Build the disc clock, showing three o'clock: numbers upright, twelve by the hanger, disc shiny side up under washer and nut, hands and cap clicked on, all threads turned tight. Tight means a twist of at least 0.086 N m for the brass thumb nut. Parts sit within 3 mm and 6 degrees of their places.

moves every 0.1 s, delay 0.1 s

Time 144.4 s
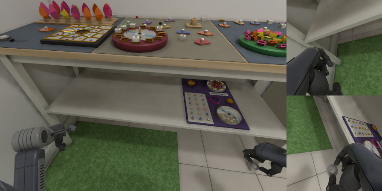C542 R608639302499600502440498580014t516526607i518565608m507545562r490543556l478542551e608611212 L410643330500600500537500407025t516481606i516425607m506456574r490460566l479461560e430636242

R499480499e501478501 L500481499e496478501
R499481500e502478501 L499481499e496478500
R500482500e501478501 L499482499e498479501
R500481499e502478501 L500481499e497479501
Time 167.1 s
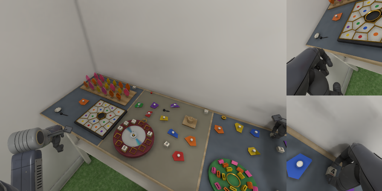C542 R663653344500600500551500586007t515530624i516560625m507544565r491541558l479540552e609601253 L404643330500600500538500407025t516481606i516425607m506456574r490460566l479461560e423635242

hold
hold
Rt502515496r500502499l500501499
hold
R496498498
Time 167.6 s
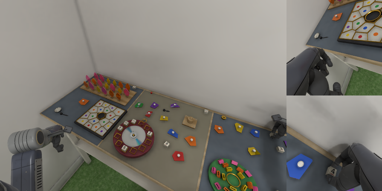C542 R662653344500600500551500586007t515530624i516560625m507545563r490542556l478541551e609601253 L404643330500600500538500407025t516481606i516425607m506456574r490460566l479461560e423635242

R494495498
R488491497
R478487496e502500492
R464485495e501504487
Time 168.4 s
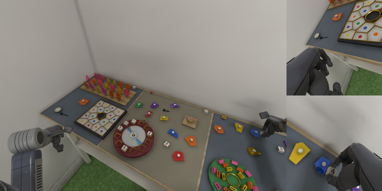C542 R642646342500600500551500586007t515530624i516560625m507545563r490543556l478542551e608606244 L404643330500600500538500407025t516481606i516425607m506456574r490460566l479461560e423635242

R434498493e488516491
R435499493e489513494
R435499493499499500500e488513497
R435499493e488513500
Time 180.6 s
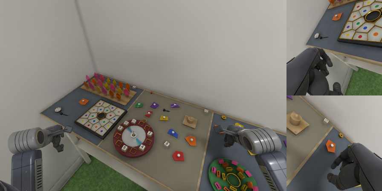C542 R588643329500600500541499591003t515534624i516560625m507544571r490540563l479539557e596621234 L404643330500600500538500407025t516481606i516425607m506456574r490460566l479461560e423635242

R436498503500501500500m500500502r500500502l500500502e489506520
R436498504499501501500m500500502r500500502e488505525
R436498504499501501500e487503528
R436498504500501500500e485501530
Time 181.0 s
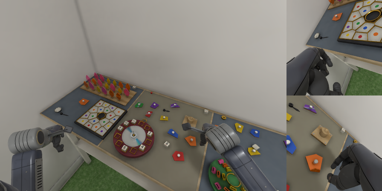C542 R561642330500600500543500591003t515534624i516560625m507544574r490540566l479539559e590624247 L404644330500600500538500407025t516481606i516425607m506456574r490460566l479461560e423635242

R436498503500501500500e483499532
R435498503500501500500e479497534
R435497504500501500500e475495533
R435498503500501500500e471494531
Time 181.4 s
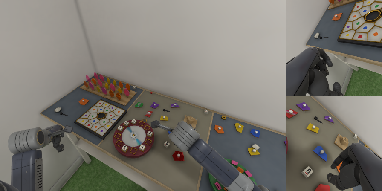C542 R534641331500600500545500589003t515534624i516560625m507544574r490540566l479539559e580622266 L404643330500600500538500407025t516481606i516425607m506456574r490460566l479461560e423635242

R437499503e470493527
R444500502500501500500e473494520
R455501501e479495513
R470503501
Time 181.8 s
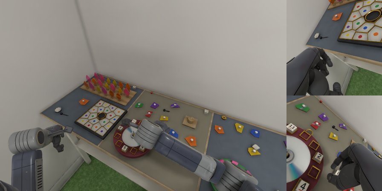C542 R510640332501600500547500588003t515534624i516560625m507544574r490540566l479539559e563618282 L404644330500600500538500407025t516481606i516425607m506456574r490460566l479461560e424635242

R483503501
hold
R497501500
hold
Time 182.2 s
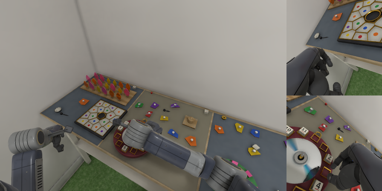C542 R504641333500600500547500588003t515534624i516560625m507544574r490540566l479539559e557616286 L404643330500600500538500407025t516481606i516425607m506456574r490460566l479461560e424635242

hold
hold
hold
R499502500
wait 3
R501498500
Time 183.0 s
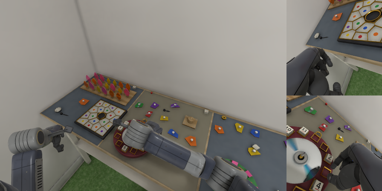C542 R504641333500600500546500589003t515534624i516560625m507544574r490540566l479539559e557616285 L404643330500600500538500407025t516481606i516425607m506456574r490460566l479461560e424635242

R506496500500499500500
R517494499500497500500
R530495499500494500500t500495500i499505500
R544497498500492500500t500489500i499510500e550511467
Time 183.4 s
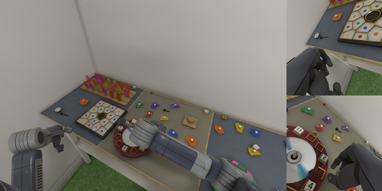C542 R510639333500600500543500590004t515533624i516560625m507544574r490540566l479539559e560617284 L404644330500600500538500407025t516481606i516425607m506456574r490460566l479461560e424635242

R554500498500490500500e555512456
R558502497500490500500i500506500e553512446
R559502497500489500500e546510440
R560502498500489500500e539507438
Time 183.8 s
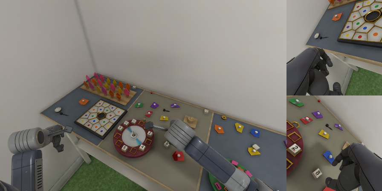C542 R533639332499600500530500596019t515523624i515570625m507544574r490540566l479539559e579621270 L404643330500600500538500407025t516481606i516425607m506456574r490460566l479461560e423635242

R560502498500490499500e532503439
R560502497499490499500e527498443
R561502497499489500500e524495447
R562502498500489500500e521492453
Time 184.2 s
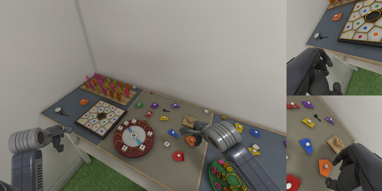C542 R560640331500600500513500599019t515523624i515570625m507544574r490540566l479539559e592622249 L404644330500600500538500407025t516481606i516425607m506456574r490460566l479461560e423635242

R562502498500490500500e519489459
R562502497500490499500e517486467
R562502497500490499500e516485474
R561502497500490500500e516484481
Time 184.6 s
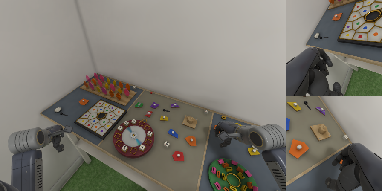C542 R587641330500600500497500600019t515523624i515570625m507544574r490540566l479539559e600617235 L404643330500600500538500407025t516481606i516425607m506456574r490460566l479461560e423635242

R560502497500489500500e515483488
R559502497500489500500e514482496
R557502497500489500500e514482503
R550503497501490499500e512485508
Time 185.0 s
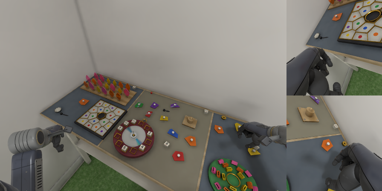C542 R614642329499600499482501598019t515523624i515570625m507544574r490540566l479539559e607609231 L404644330500600500538500407025t516481606i516425607m506456574r490460566l479461560e423635242

R539504498501492499500e509488510
R524505498500495499500
R512504498
R503502499500499500500
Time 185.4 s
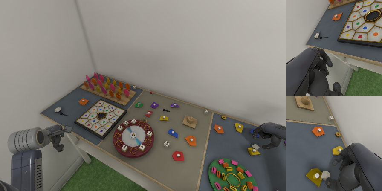C542 R630643329499600500472500596019t515523624i515570625m507544574r490540566l479539559e610604233 L404643330500600500538500407025t516481606i516425607m506456574r490460566l479461560e423635242

hold
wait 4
R498500498
hold
hold
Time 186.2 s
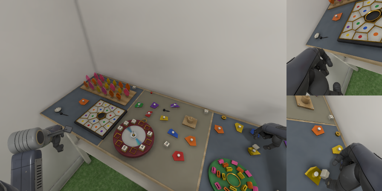C542 R631644328499600500471500596019t515523624i515570625m507544574r490540566l479539559e610604234 L404643330500600500538500407025t516481606i516425607m506456574r490460566l479461560e423635242

R498499499
hold
R498500499500500499500
R497501498501499495500
R495503497502499491500
R492506496504498484500
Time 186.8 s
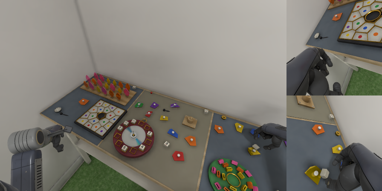C542 R631644328504600501471500596019t515523624i515570625m507544574r490540566l479539559e610604233 L404643330500600500538500407025t516481606i516425607m506456574r490460566l479461560e423635242

R491508496507497478500
R491510497507497478500
R494511498506498482500e486513485
R498513499503499489500
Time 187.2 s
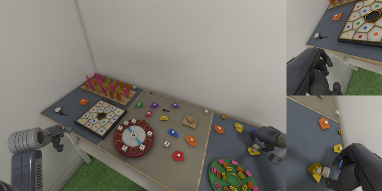C542 R629647328533594511467500595019t515523624i515570625m507544574r490540566l479539559e605611226 L404643330500600500538500407025t516481606i516425607m506456574r490460566l479461560e423635243

R501513500501499496500
R501511501
R501507500t500504500i500496500
R499503500t500508500i500492500
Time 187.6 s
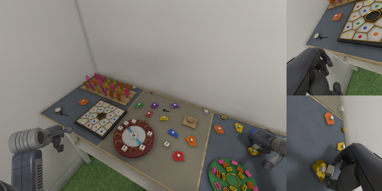C542 R630653328538591513466500594019t515523624i515570625m507544574r490540566l479539559e601614224 L404644330500600500538500407025t516481606i516425607m506456574r490460566l479461560e423635242

Rt500505499i500496499m500500499r500500499
Rt500501500i500498500m499500500r500501500
Rt500503500i500496500r500501500
Rt500502501i500497501r500500501
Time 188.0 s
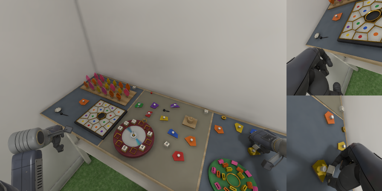C542 R631653328538591513466500594011t515528624i515565625m506544574r490540566l479539559e601614224 L404644330500600500538500407025t516481606i516425607m506456574r490460566l479461560e423635242

Rt500503500i500496500
Rt500501500
Rt501506498i501492497m500500499r500500498l500500499
Rt501512496i502487495m501500497r500500497l501500497
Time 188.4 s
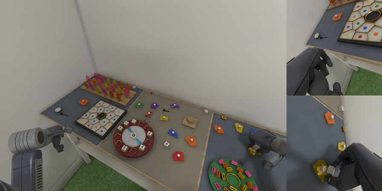C542 R631653328538591513466500594008t515530624i515562626m506544574r490540567l479539559e601614224 L404644330500600500538500407025t516481606i516425607m506456574r490460566l479461560e423635242

Rt501515495i502485495r500500497
Ri502487496m500500497r500500497l501501497
Rt501515496m500500497r500500497l501500497
Rm500500497r500500497l500500498
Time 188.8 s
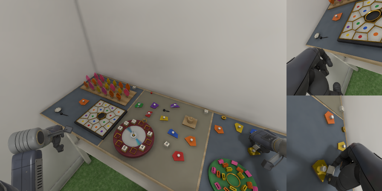C542 R631653328538591513466500594006t515531624i516561625m506544571r490540563l479540556e601614224 L404644330500600500538500407025t516481606i516425607m506456574r490460566l479461560e423635242

Ri502486495m500500497r500500497l500500498
hold
R498498499m500500497r500501497l500501498
R498494499
R497490500
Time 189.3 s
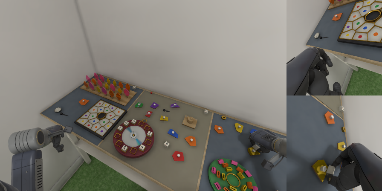C542 R631653328538591513466500594006t515531624i515561625m507544567r490540559l479540553e601614224 L404644330500600500538500407025t516481606i516425607m506456574r490460566l479461560e423635242

R496487501499501503500t502514496m500500497r500501498l500501499
R493488504497503509500
R491492507495506516500
R489496509493508522500m500501499r499501499l500501499
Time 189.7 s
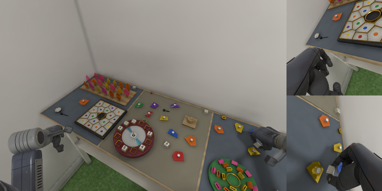C542 R630648329533594511468500595006t515531624i515561625m507544564r490541557l478541552e604612226 L404644331500600500538500407025t516481606i516425607m506456574r490460566l479461560e423635242

R488499510493509526500
R487501511494509528500
R486502510495510529500e505493524
R487502509496510528500e502495521
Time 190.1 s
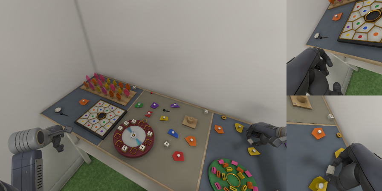C542 R624647333496600499481500598007t515531624i515561625m507545563r490542556l478542551e608608236 L404644330500600500538500407025t516481606i516425607m506456574r490460566l479461560e423635242

R488503508497509527500e499498521
R489508506498507522500
R491511504499506516500
R494512501500503508500
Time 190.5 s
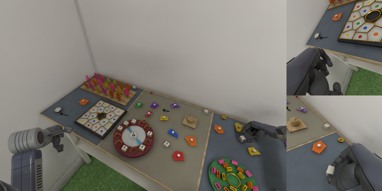C542 R618649337458591497494501600007t515531624i515561625m507545563r490542556l478542551e607607243 L404643330500600500538500407025t516481606i516425607m506456574r490460566l479461560e423635242

R497512499500501503500
R497509498
R498506498t501511497i502490497r500501500
Rt500504499i500496499r500501500
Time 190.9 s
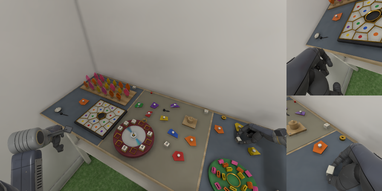C542 R616653338450587498497500600007t515531624i515561625m507545563r490542556l478542551e605609245 L404643330500600500538500407025t516481606i516425607m506456574r490460566l479461560e423635242

Rt500499500i500501500r500499500
Rt500498500i500502500r500499500
Rt500497500i500503500
Rt500496500i500504500
Rt500494500i500507500m500499505r500500503l500498504
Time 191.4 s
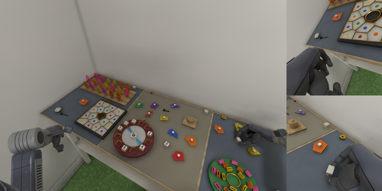C542 R617654338450587498497500600011t515529624i516563625m507545563r490542556l478542551e605610245 L404643330500600500538500407025t516481606i516425607m506456574r490460566l479461560e423635242

Rm500499506r500499503l500499503
Rm500500506r500499507l501498506
Rm499500506l501500503
Rm499500505l500500503
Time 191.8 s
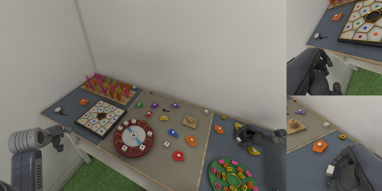C542 R617654338450587498497500600019t515523624i516570625m507544568r490541560l478540554e605610245 L404643330500600500538500407025t516481606i516425607m506456574r490460566l479461560e423635242

Rm500499504r500500502l500500502
Rm500500502r500500502
Rr500500502
Rm500500501l501500501
hold
R499498498l501499501
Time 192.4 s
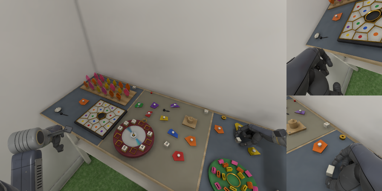C542 R617654338450587498497500600019t515523624i516571625m506544574r490541565l478540559e605610245 L404643330500600500538500407025t516481606i516425607m506456574r490460566l479461560e423635242

R500495498500500499500
R500490499500500495500
R499487499500500490500
R497485499500500483500
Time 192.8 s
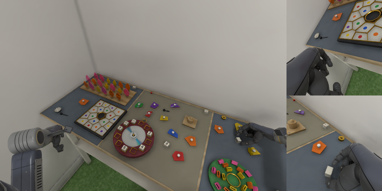C542 R617651338455589498497500600019t515523624i516571625m506543574r490541566l479539559e606609244 L404643330500600500538500407025t516481606i516425607m506456574r490460566l479461560e423635242

R494484498500500477500e506494487
R491485498500500476500e506494487
R491488499501500477500e504496490
R493492500501500483500
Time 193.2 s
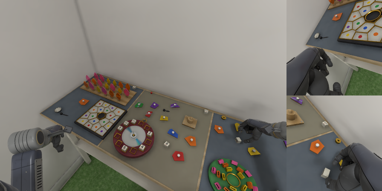C542 R617645338486599499497501600019t515523624i516571625m506543574r490541566l479539559e608608239 L404643330500600500538500407025t516481606i516425607m506456574r490460566l479461560e423635242

R495496499500500489500
R496498499
hold
hold
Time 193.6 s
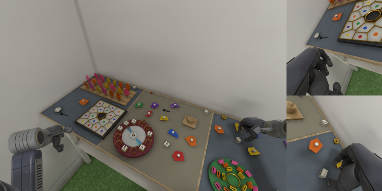C542 R616643338500600500498500600019t515523624i516571625m506543574r490541566l479539559e608607237 L404644330500600500538500407025t516481606i516425607m506456574r490460566l479461560e423635242

hold
R497498499500500497500
R495497499500499494500
R491498499500499486500
R488501498501500477500
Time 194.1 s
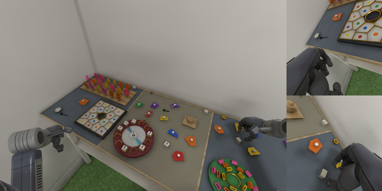C542 R615643338504600500497500600019t515523624i516571625m506543574r490541566l479539559e608607237 L404643330500600500538500407025t516481606i516425607m506456574r490460566l479461560e423635242

R484507498501499470500e498503494
R482512498501499465500e496506497
R482514499501499465500e490513500
R484515500501499468500e486516501
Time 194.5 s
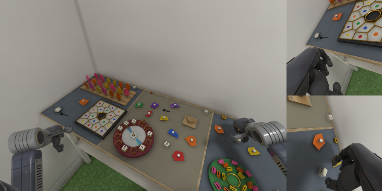C542 R612645337544590501497500600019t515523624i516571625m506543574r490541566l479539559e607609237 L404643330500600500538500407025t516481606i516425607m506456574r490460566l479461560e423635242

R488513500501499476500e489512498
R493509499501500485500
R497505499501500493500
hold
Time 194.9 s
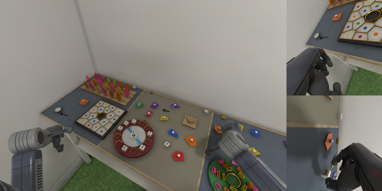C542 R608649337573568503496500600019t515523624i516571625m506543574r490541566l479539559e601615239 L404644330500600500538500407025t516481606i516425607m506456574r490460566l479461560e423635242

hold
hold
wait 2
R498500501
hold
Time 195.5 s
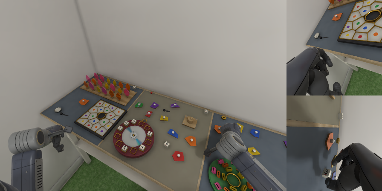C542 R608650337574567504495500600019t515523624i516571625m506543574r490541566l479539559e601616239 L404644330500600500538500407025t516481606i516425607m506456574r490460566l479461560e423635242

R499500500
hold
hold
R500502500
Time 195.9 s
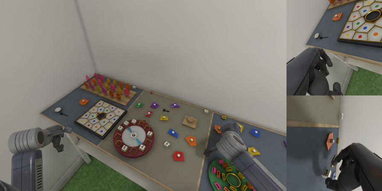C542 R608650337574567504495500600019t515523624i516571625m506543574r490541566l479539559e601616239 L404644330500600500538500407025t516481606i516425607m506456574r490460566l479461560e423635242

R503505500
R507508500499500499500
R510510500
R508509500
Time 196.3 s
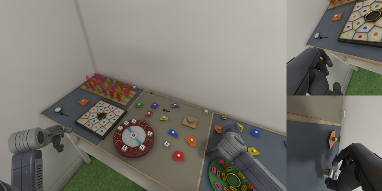C542 R611652337575567503495500600019t515523624i516571625m506543574r490541566l479539559e601616239 L404644330500600500538500407025t516481606i516425607m506456574r490460566l479461560e423635242

R505506499
hold
hold
R498500500
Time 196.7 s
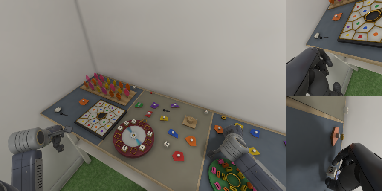C542 R613654337575567503495500600019t515523624i516571625m506543574r490541566l479539559e601616238 L404644330500600500538500407025t516481606i516425607m506456574r490460566l479461560e423635242

Rt500507500i500492500
Rt500501500i500498500
Rt500507499i500494499m500500499r500500499l500500499
Rt500503500i500495500m499500500r500500501l500500501
Ri500496500m500500501l500500501
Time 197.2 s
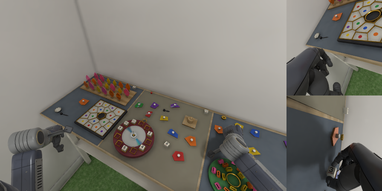C542 R613654337575567503495500600012t515527624i516565625m506543574r490541565l479539559e601616238 L404644330500600500538500407025t516481606i516425607m506456574r490460566l479461560e423635242

Rt500502501i500497501m500500501r500500501l500500501
Rt500503500i500497500
Rt500504500
Rt500504499i500494498m500500499r500500499l500500499
Rt501510497i502489496m500500497r500500497l501500497
